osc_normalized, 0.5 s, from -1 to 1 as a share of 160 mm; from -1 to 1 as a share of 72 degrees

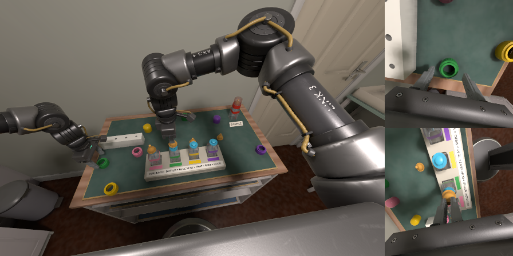R 462 29 206, 0 0 -100, -100 1 0, 10. L 495 404 65, 0 0 -100, -100 1 0, 67. Base. Camera 128 -11 639, 66 -9 -75, -14 -99 0

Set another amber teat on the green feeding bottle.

[0.003, 0.005, -0.090, 0.000, 0.000, 0.000, 0.87, 0.002, 0.001, -0.138, 0.000, 0.000, 0.000, -0.21, 0.000, 0.000, 0.000]
